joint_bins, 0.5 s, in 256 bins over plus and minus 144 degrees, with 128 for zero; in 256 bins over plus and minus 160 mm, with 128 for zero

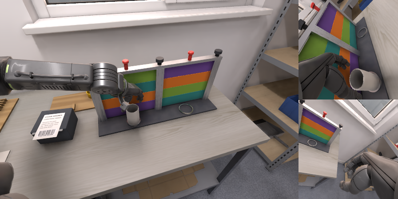R joints 145 67 -109 117 99 -81 41, 444 -258 324, 0 0 -100, 99 15 0, 21, tips 13 22 104, 20 56 105, 6 57 106, -8 34 55, -18 33 50. L joints 118 64 -121 126 62 -57 44, 494 230 112, 9 19 -98, -91 41 0, 68, tips 12 1 105, 20 -79 105, 5 -80 105, -8 -34 52, -18 -33 47. Torso joints 571. Base. Head 20 41. Camera 132 28 498, 70 25 -66, 34 -94 0

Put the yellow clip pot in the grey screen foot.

128 128 128 128 128 128 128 70 128 128 128 128 128 128 128 128 128 128 128 128 128 128 128 139 132 136 130 145 117 120 218 129 128 128 128 128 128 128 128 128 128 128 130 129 128 128 128 128 128 128 128 128
